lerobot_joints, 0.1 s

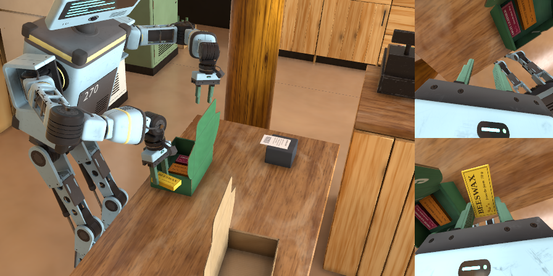R joints 115 44 -112 111 80 -71 78, 470 -209 129, 14 -2 -99, -15 -99 0, 47. L joints 94 60 -73 114 92 -87 11, 439 256 202, 1 -21 -98, -67 -73 15, 44. Torso joints 470. Base. Camera 1094 -1428 1148, -30 79 -53, 93 37 4
{"right_j1.pos": 114.7, "right_j2.pos": 43.7, "right_j3.pos": -111.6, "right_j4.pos": 111.2, "right_j5.pos": 80.2, "right_j6.pos": -70.6, "right_j7.pos": 78.2, "right_grip.pos": 43, "left_j1.pos": 93.9, "left_j2.pos": 59.6, "left_j3.pos": -73.2, "left_j4.pos": 113.8, "left_j5.pos": 91.9, "left_j6.pos": -87.1, "left_j7.pos": 11.3, "left_grip.pos": 40, "t1.pos": 470.4, "forward.pos": 0.0, "left.pos": 0.0, "turn_left.pos": 0.0}

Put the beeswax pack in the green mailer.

{"right_j1.pos": 113.8, "right_j2.pos": 36.2, "right_j3.pos": -110.3, "right_j4.pos": 111.5, "right_j5.pos": 79.9, "right_j6.pos": -71.4, "right_j7.pos": 81.3, "right_grip.pos": 40, "left_j1.pos": 93.7, "left_j2.pos": 59.6, "left_j3.pos": -73.3, "left_j4.pos": 113.8, "left_j5.pos": 91.9, "left_j6.pos": -87.0, "left_j7.pos": 11.2, "left_grip.pos": 40, "t1.pos": 470.4, "forward.pos": 0.0, "left.pos": 0.0, "turn_left.pos": 0.0}
